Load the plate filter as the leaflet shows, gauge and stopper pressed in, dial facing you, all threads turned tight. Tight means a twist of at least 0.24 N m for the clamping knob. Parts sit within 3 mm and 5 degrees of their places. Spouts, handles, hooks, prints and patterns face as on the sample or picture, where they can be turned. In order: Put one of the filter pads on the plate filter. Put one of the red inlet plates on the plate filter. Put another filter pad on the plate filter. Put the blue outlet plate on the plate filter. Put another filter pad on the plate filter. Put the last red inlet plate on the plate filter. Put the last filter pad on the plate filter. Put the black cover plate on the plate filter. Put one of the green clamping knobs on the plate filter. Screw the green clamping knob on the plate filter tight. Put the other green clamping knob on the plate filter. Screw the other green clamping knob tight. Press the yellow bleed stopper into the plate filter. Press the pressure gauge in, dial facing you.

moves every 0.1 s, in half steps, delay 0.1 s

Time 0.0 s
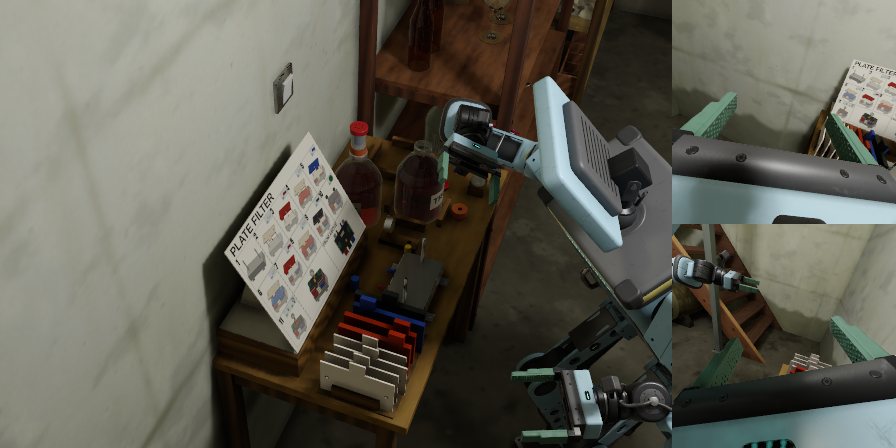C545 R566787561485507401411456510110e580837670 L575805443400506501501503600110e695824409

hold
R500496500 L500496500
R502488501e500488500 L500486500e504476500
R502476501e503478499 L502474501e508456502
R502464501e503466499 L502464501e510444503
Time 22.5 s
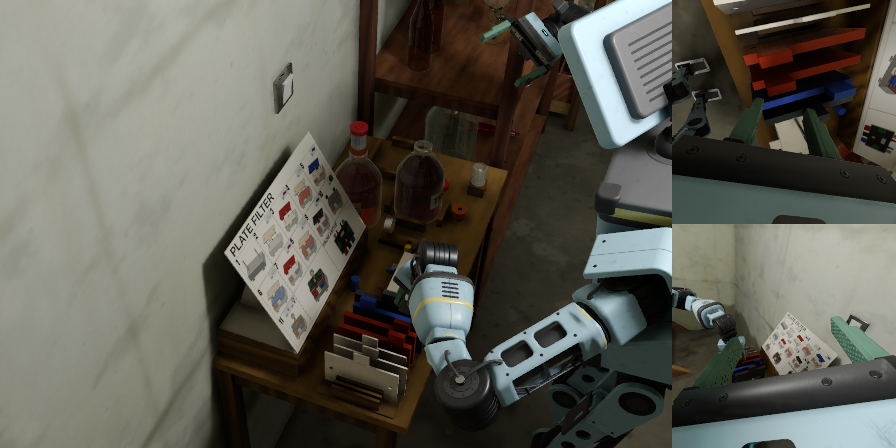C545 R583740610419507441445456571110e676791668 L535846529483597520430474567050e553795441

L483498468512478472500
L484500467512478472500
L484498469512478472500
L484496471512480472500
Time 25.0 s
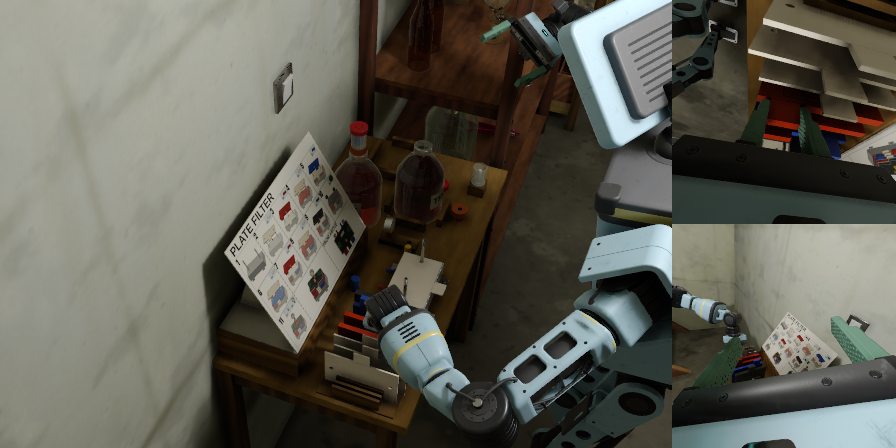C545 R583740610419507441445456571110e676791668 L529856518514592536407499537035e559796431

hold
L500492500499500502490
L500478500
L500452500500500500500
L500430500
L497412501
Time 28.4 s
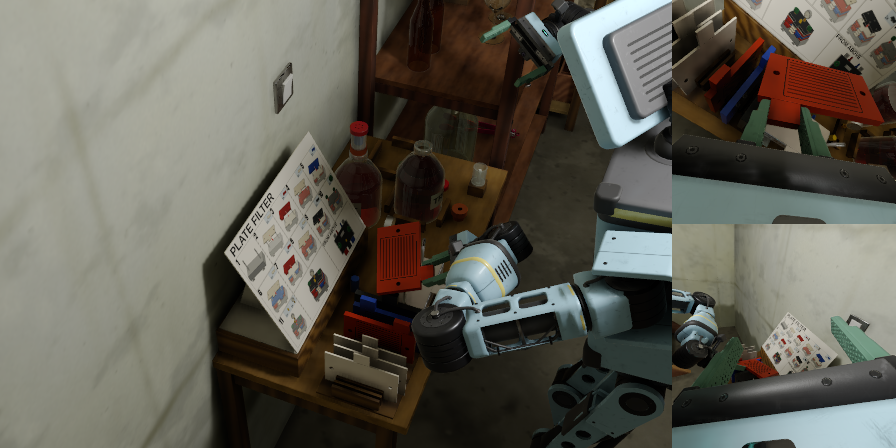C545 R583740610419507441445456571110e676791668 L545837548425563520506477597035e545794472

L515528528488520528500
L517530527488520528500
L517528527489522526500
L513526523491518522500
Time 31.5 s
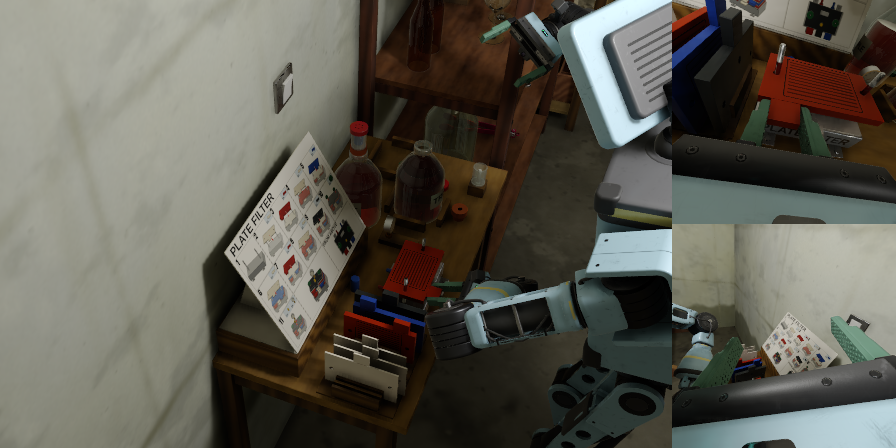C545 R583740610419507441445456571110e676791668 L551866558414537535537498593035e553810488

L499532502
L500516500498500499510
L500506500500500500506
L500502500
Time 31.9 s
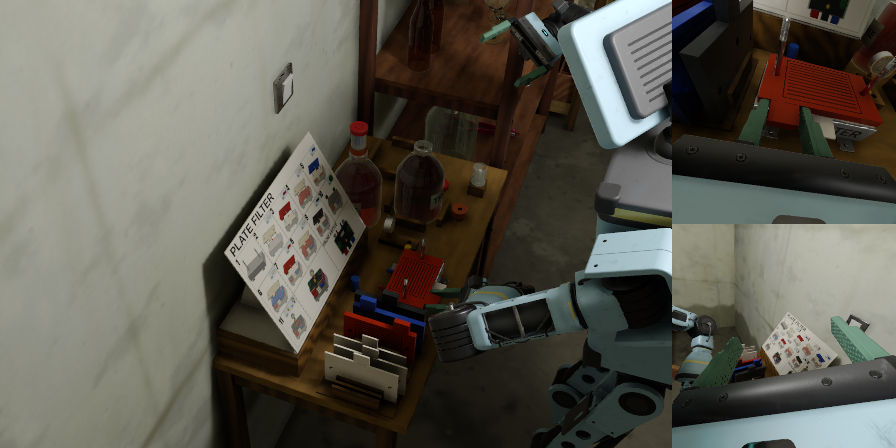C545 R583740610419507441445456571110e676791668 L551872558414539535537500593044e555813488

hold
hold
hold
L500490500
L498478499501498498500
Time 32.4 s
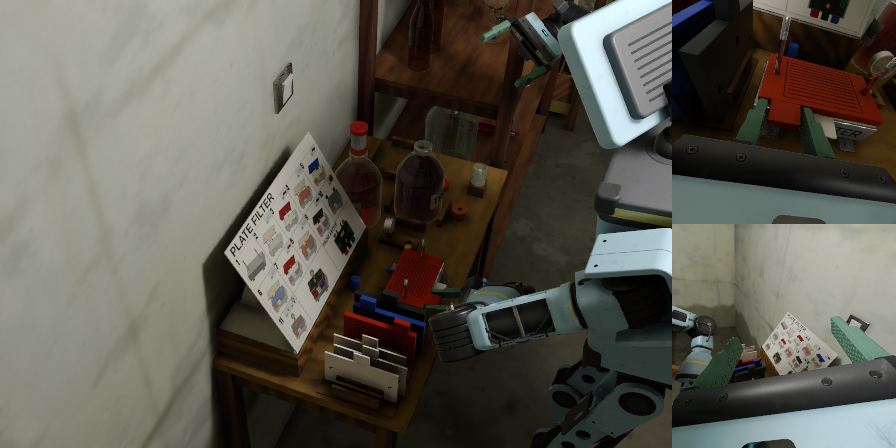C545 R583740610419507441445456571110e676791668 L551872558414539535537500593041e555813488

L495458493503496495500
L490442485505492491500
L483432477507486483500
L476432469509482478509
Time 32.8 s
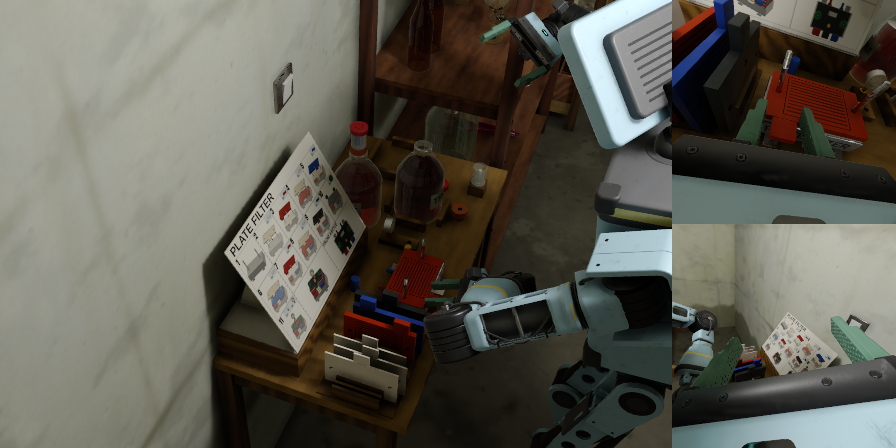C545 R583740610419507441445456571110e676791668 L550862556415542532533495594041e552809485

L472444463511480474500e478460448
L473460461512480472500
L470470462512478472500
L470478462512478472500
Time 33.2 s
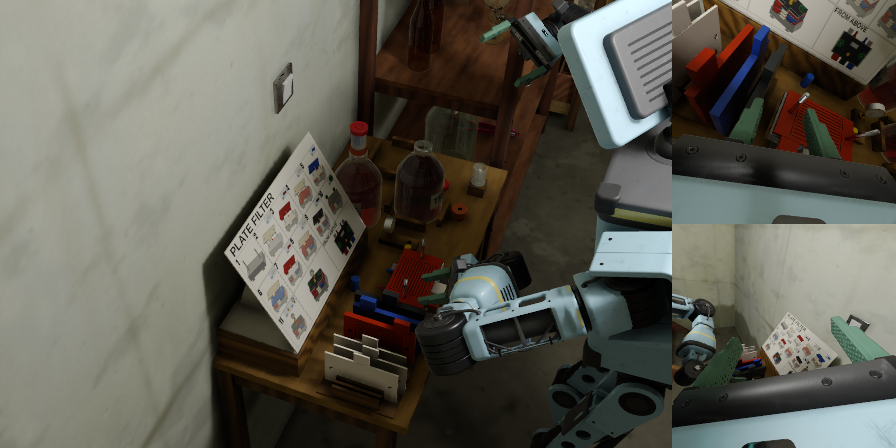C545 R583740610419507441445456571110e676791668 L544851548421557524516482597050e547801474

L472482463512478472500
L473482461512478472500
L475484462512478472500
L474484464513478471500
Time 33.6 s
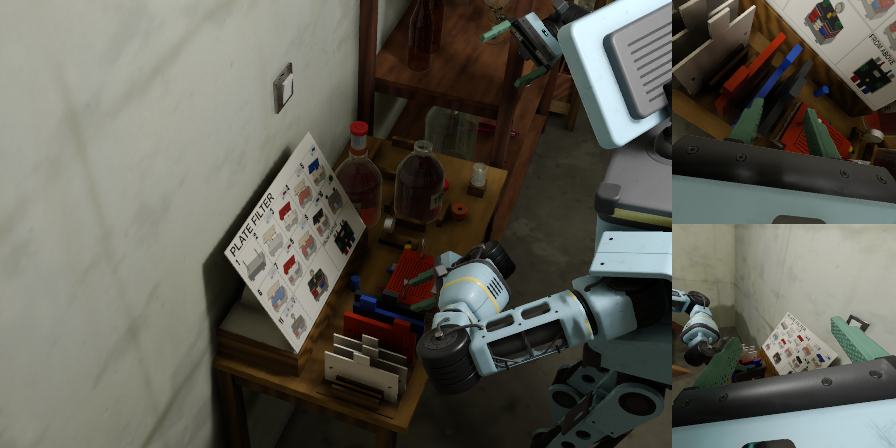C545 R583740610419507441445456571110e676791668 L538846540432571517495472596050e547796461

L474486464513478471500
L475490462512478472500
L474496464512478472500
L474500464512478472500
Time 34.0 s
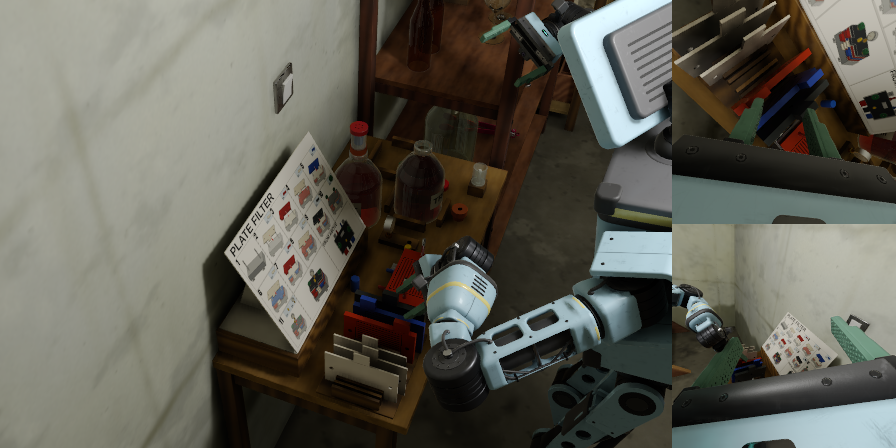C545 R583740610419507441445456571110e676791668 L532844532446583514473467590050e548791450

L474502464512478472500
L474504464512478472500
L476504465513478471500
L476504465513478471500
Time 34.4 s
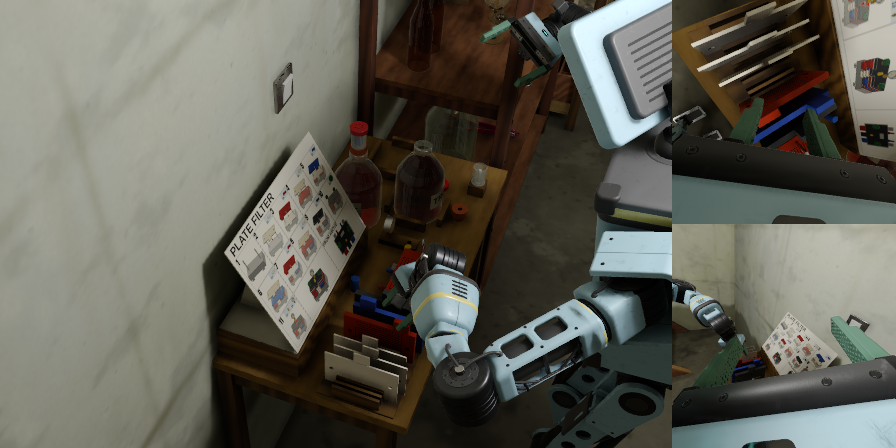C545 R583740610419507441445456571110e676791668 L526844524462592514451467581050e551788440

L476502465512478472500
L476502465512478472500
L475502466512478472500
L475502466512480472500e510486481
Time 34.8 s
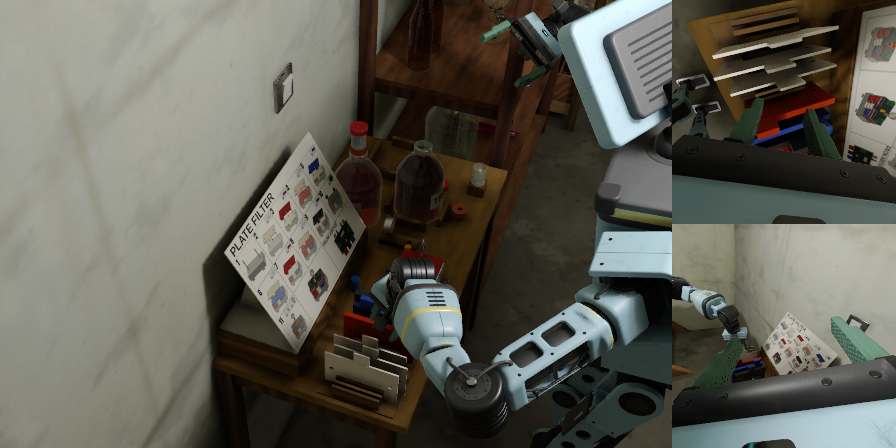C545 R583740610419507441445456571110e676791668 L521845516480596519432473568050e554785433

L475502466512480472500
L475502466512478472500
L475504466513478471500
L474500468512478472500
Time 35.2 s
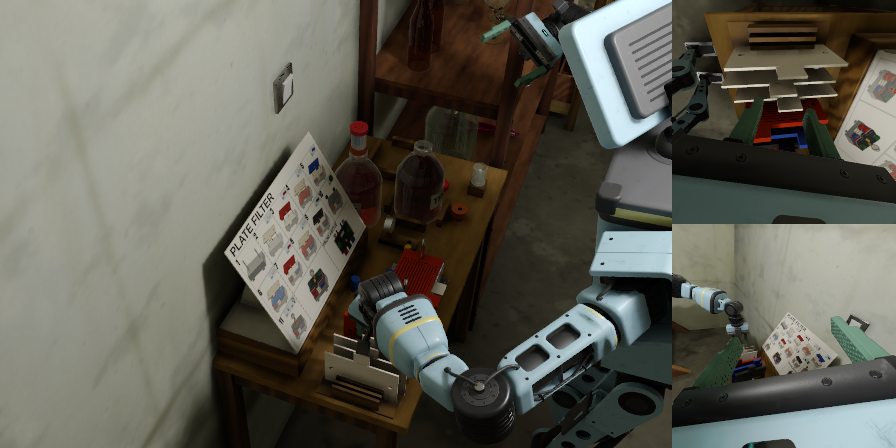C545 R583740610419507441445456571110e676790668 L515845509498597526417484554050e556783430

L476500469511480474500
L479500471510482476500
L484500478508486481500
L489500487506490488500
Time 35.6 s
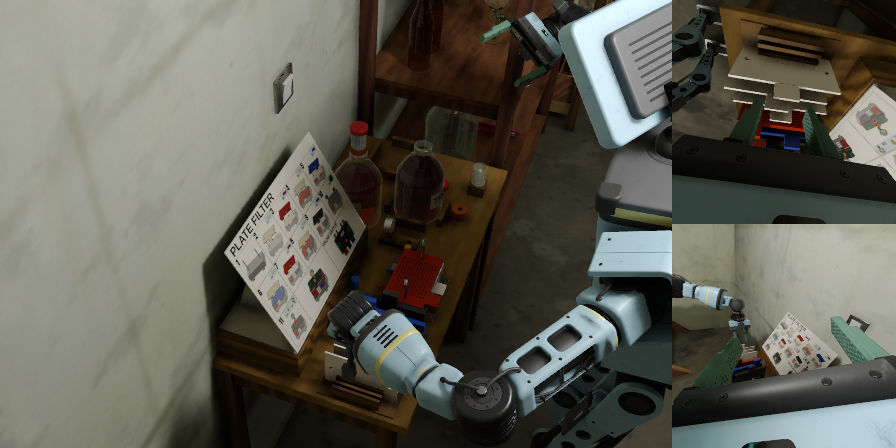C545 R583740610419507441445456571110e676791668 L510845502512593534408497540050e557784429

L494500495
hold
hold
L503512504
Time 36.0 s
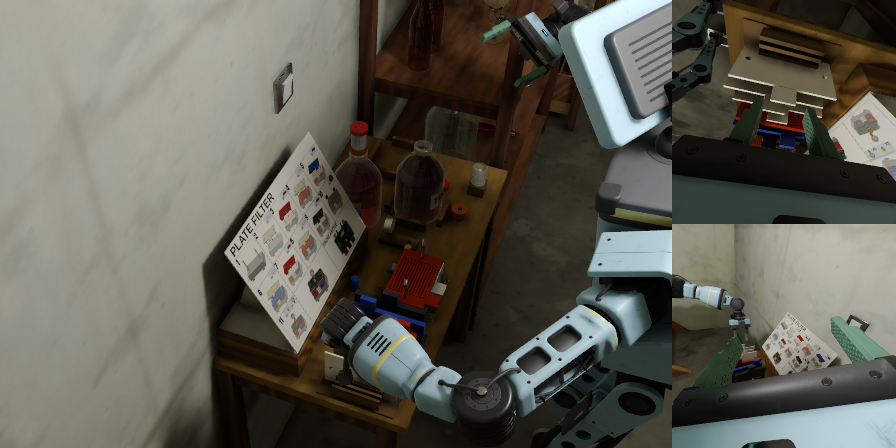C545 R583740610419507441445456571110e676791668 L509845501514592537407499537050e557784429

L505526507
L505538512
L505542512499500502500
L505536507
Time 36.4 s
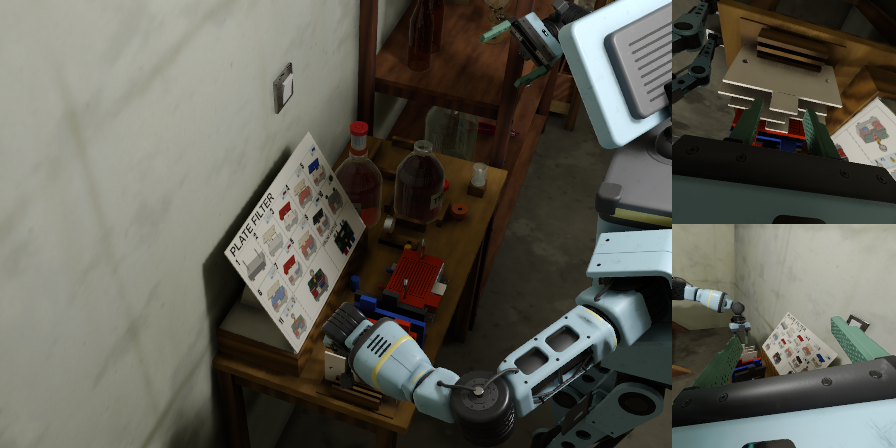C545 R583740610419507441445456571110e676791668 L510851503514592537407499538050e556786430

L502522505
L499510502
L500504500
hold
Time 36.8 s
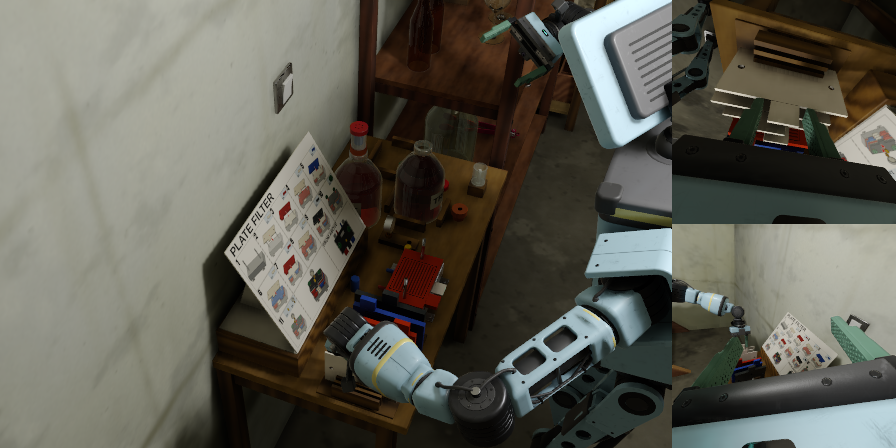C545 R583740610419507441445456571110e676790668 L510856504514592536407499538050e556789431

L500500500500500500482
hold
hold
hold
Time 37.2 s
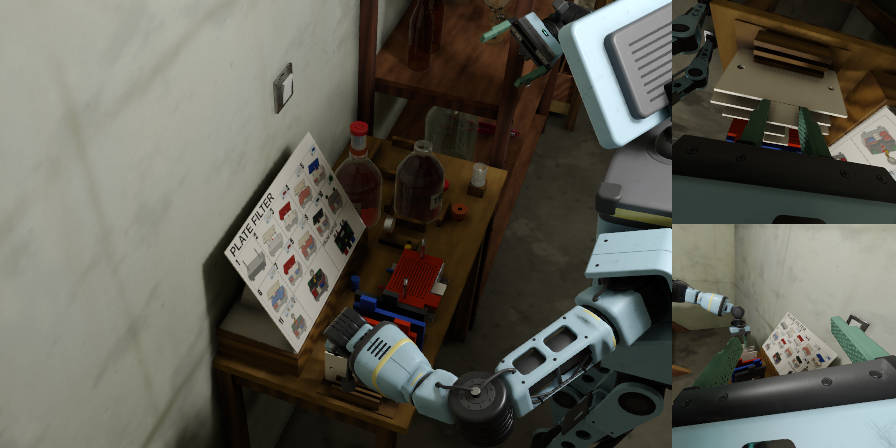C545 R583740610419507441445456571110e676791668 L510856504514592536407499538035e556789431

hold
L500500500500500500495
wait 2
L500490500
L500476500
L500454500
L500432500e497470489
L500410500e497462489
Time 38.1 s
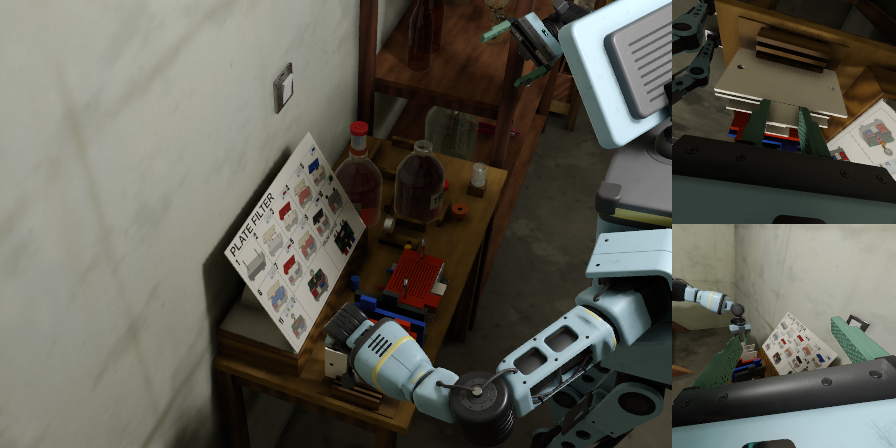C545 R583740610419507441445456571110e676791668 L510851504514592536407499537035e556787430

L500402500
L500402504499502502500
L507418508497504505500
L513438518494510512500
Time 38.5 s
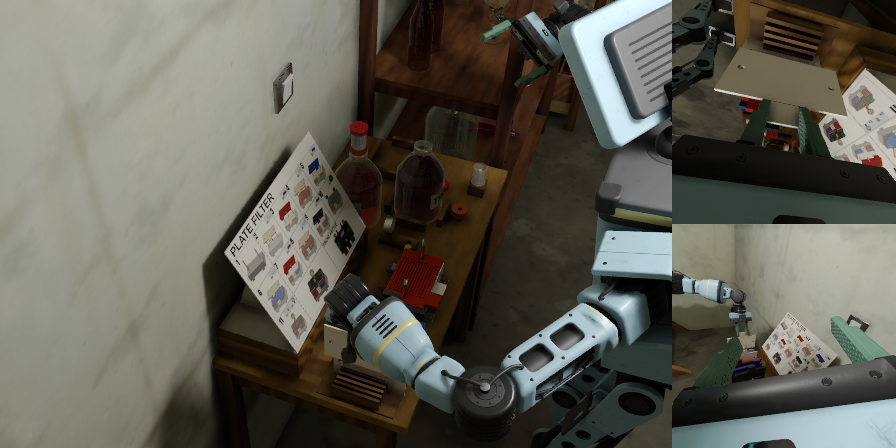C545 R583740610419507441445456571110e676791668 L510830504513592536407498538035e556779428

L518462525491516518500
L523480534490520524500
L525490538489520526500
L527496539488520528500
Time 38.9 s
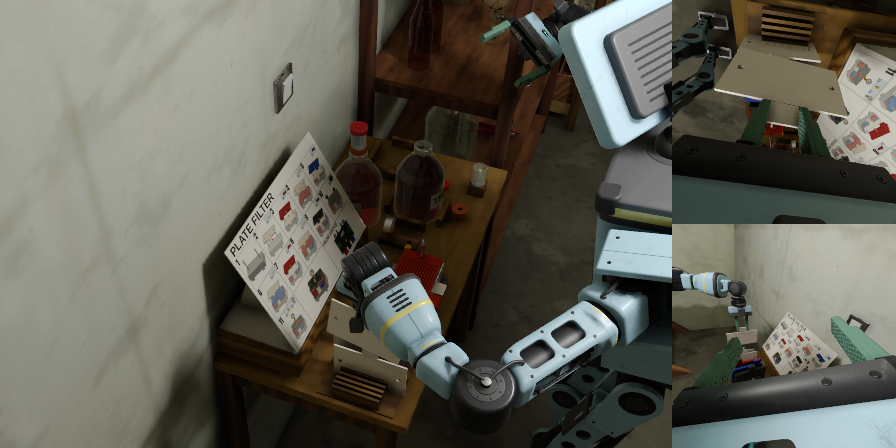C545 R583740610419507441445456571110e676791668 L514820509504596529413489548035e555776430

L527498539488522528500
L527498539488522528500e486494522
L527500539489522526500e485494524
L527502539488522528500
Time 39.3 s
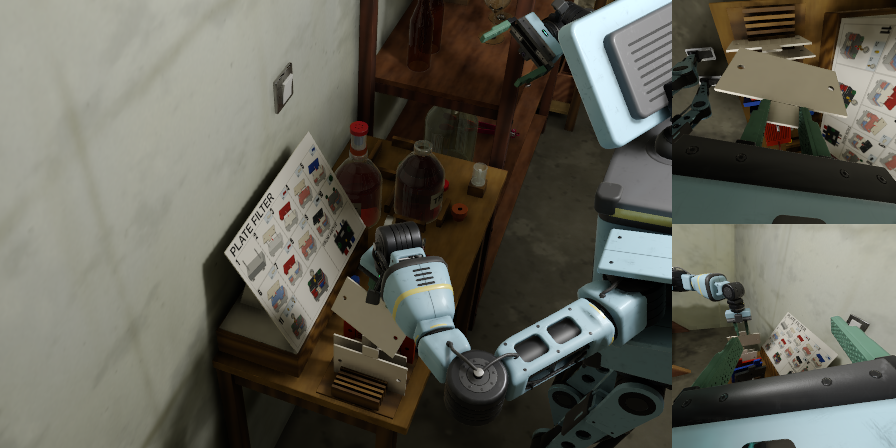C545 R583740610419507441445456571110e676791668 L520820518487597521425477562035e552776434

L527504539488522528500
L527504539488522528500
L527506539488520528500
L528510542488520528500
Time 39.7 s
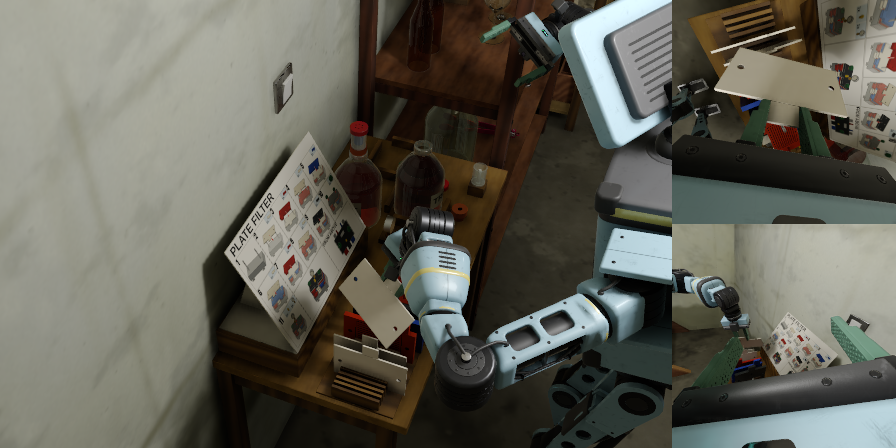C545 R583740610419507441445456571110e676791668 L526820526470594516443469576035e548776441

L526510541488522528500
L526514541488522528500
L526520541488522528500
L529526540488522528500
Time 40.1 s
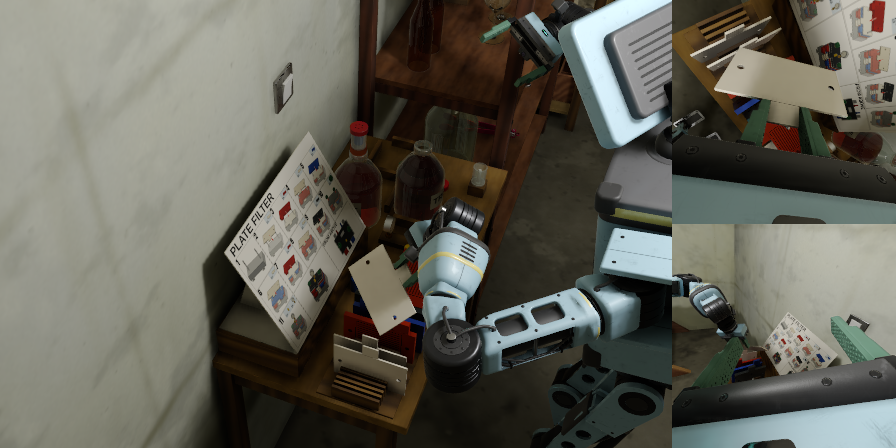C545 R583740610419507441445456571110e676791668 L532823535453587514463466587035e545779452

L529528540488522528500
L528528542488520528500e489514564
L528528542488520528500
L527528543488522528500
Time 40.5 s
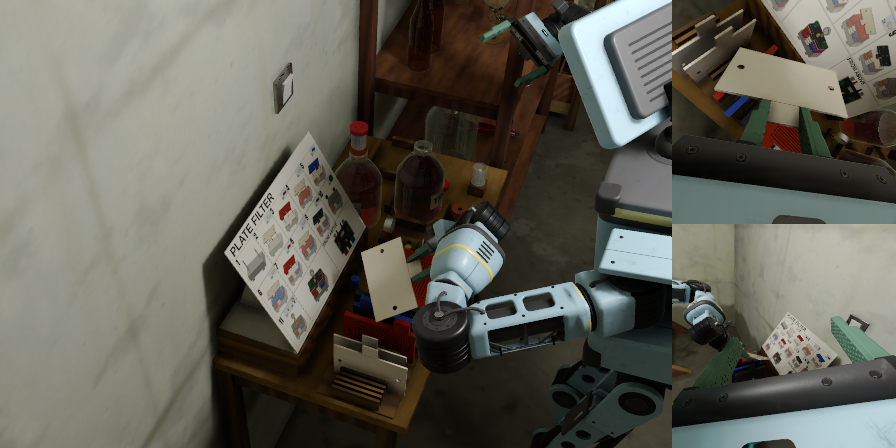C545 R583740610419507441445456571110e676791668 L538829544438577515485469594035e542782465

L527528543489522526500
L530528543489522526500
L530530543488522528500
L530534543488522528500
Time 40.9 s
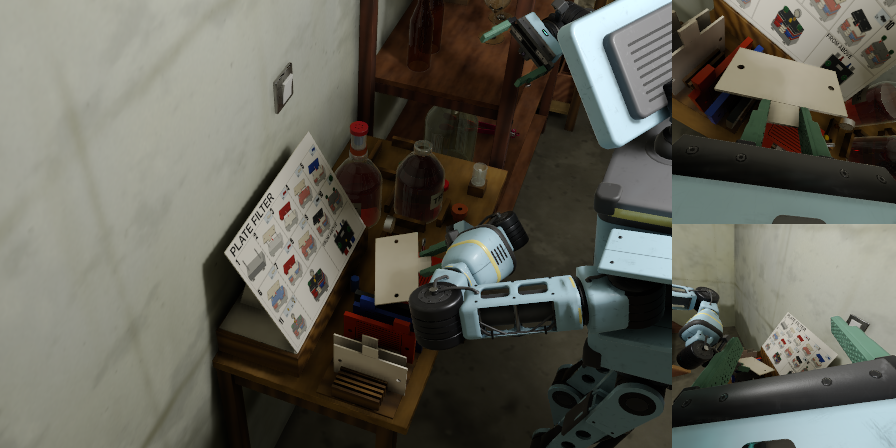C545 R583740610419507441445456571110e676791668 L545835554426564521506476597035e543787480

L530536543488520528500
L530536543488520528500
L530536543488520528500
L526534536491518522500
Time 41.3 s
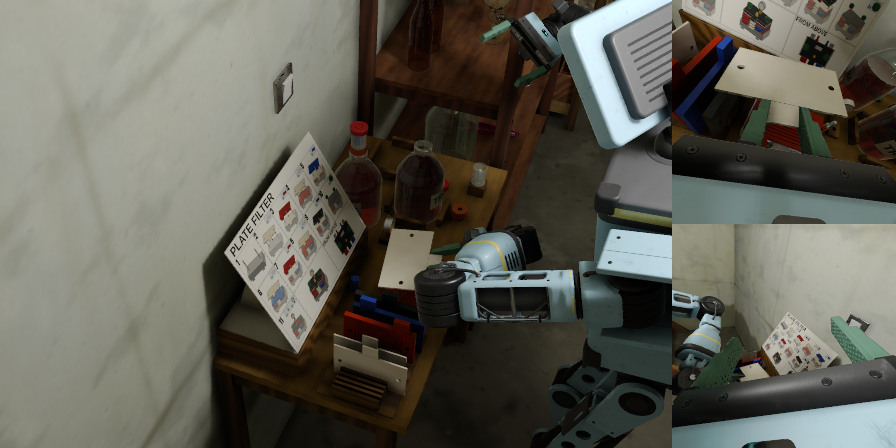C545 R583740610419507441445456571110e676791668 L551843563417549528526489596035e547792495

L521530529493516517500
L513522518494510511500
L505512507497504505500
L502506501
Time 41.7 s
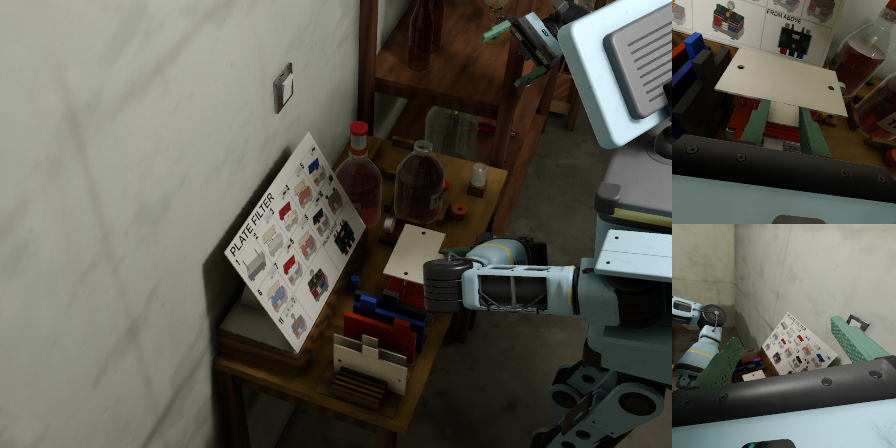C545 R583740610419507441445456571110e676791668 L556849570415539535537499593035e551796504

hold
hold
hold
L500504500
L500508500
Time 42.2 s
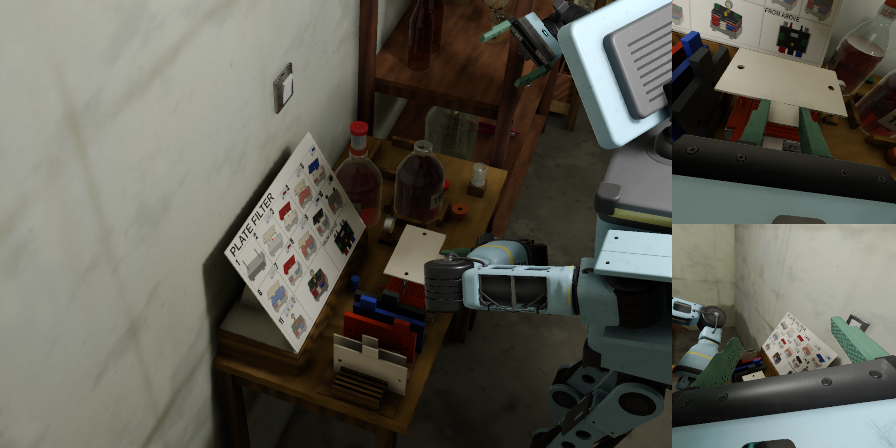C545 R583740610419507441445456571110e676791668 L556850570415539535538499593035e551796504

L500514500
L500516500
L500514500
L499510502
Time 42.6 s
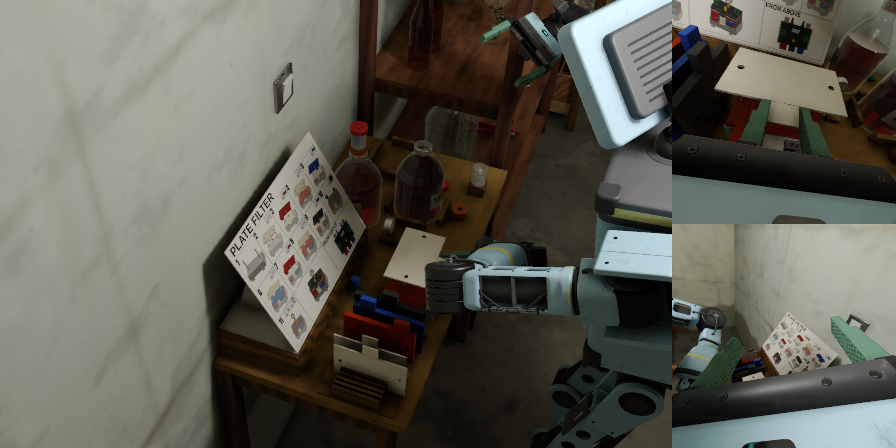C545 R583740610419507441445456571110e676791668 L556853570415539535537499593035e552798504

L499508502
L500506500e502498505
hold
hold
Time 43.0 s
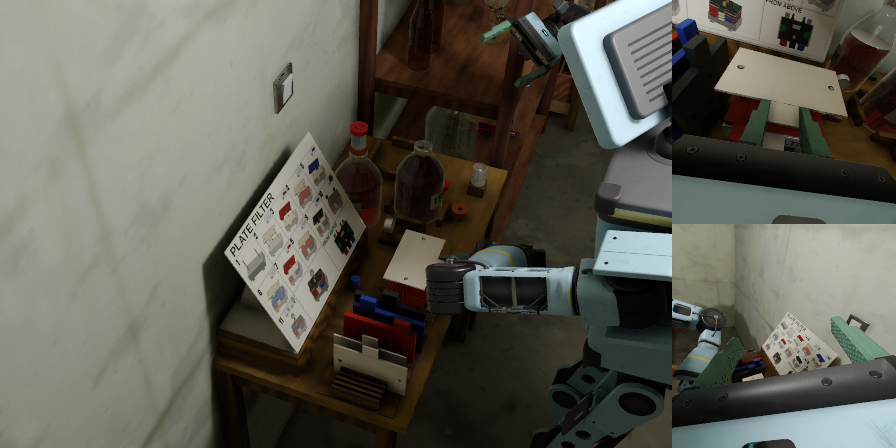C545 R583740610419507441445456571110e676791668 L556854570415539535537499593035e552798505

L502512501496500507500
L502526501493500514500
L502540501494500511500
L503546499
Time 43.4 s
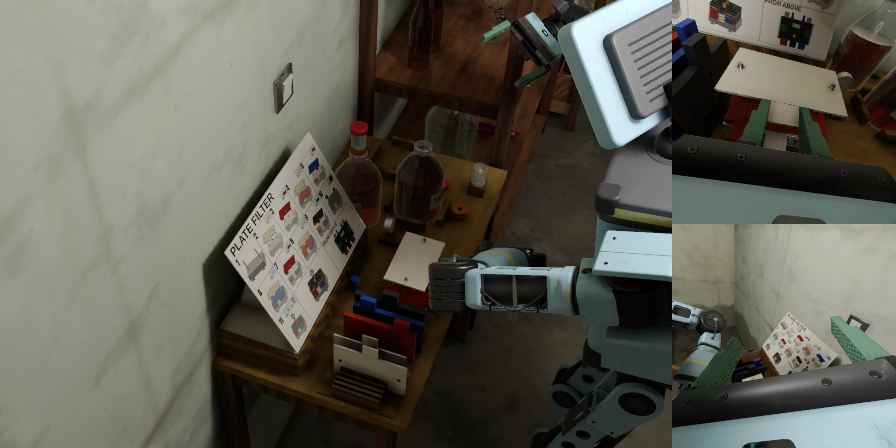C545 R583740610419507441445456571110e676791668 L556857570413535534537503593035e554800507

L501540498502500496500
L499532497505500491500
L498528499505500491500
L498528499504500493500
